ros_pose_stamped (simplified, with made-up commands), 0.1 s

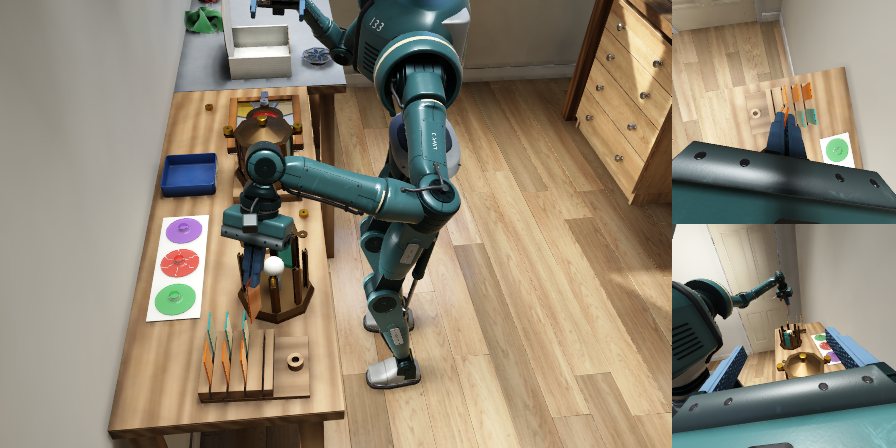R 347 -160 387, 3 100 -7, 100 -2 8, 110. L 390 613 257, 17 39 -91, 93 -37 1, 2. Base. Camera 286 1304 1033, -4 -73 -69, -100 6 0
right_pose: {position: {x: 0.3468, y: -0.1596, z: 0.3875}, orientation: {x: -0.505, y: -0.529, z: -0.507, w: 0.456}}
right_gripper: {position: 0.1100}
left_pose: {position: {x: 0.3896, y: 0.6127, z: 0.2569}, orientation: {x: -0.809, y: -0.547, z: -0.182, w: 0.116}}
left_gripper: {position: 0.0022}
base: {forward: 0.0000, left: 0.0000, turn_left: 0.000}

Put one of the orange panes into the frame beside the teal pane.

right_pose: {position: {x: 0.3469, y: -0.1595, z: 0.3876}, orientation: {x: -0.505, y: -0.529, z: -0.507, w: 0.456}}
left_pose: {position: {x: 0.3904, y: 0.5580, z: 0.2587}, orientation: {x: -0.856, y: -0.471, z: -0.190, w: 0.097}}
left_gripper: {position: 0.0039}
base: {forward: -0.0002, left: 0.0002, turn_left: 0.000}
